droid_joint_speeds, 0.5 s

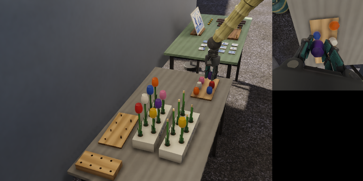R joints 147 29 -24 107 -17 -32 94, 606 -599 147, 0 0 -100, 90 -43 0, 36. Torso joints 617. Base. Camera 460 1028 1043, 33 -78 -53, -93 -36 -5

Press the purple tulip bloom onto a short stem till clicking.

[0.06, -0.31, 0.20, 0.25, 0.13, 0.05, 0.25, 0.77, 0.001, 0.000, 0.000, 0.000]
